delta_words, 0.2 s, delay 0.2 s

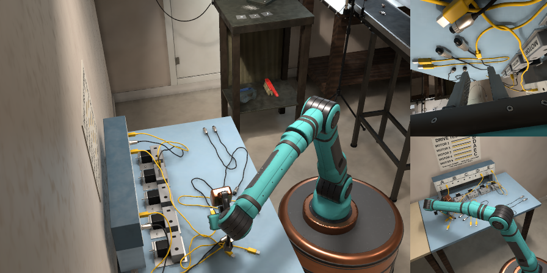R 2 1192 1150, -20 64 74, -96 0 -26, 32. Base. Camera 1283, -2 59 81, 100 4 0

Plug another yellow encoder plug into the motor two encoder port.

R left 9 down 11 away 23 tipnear 1 cw 2
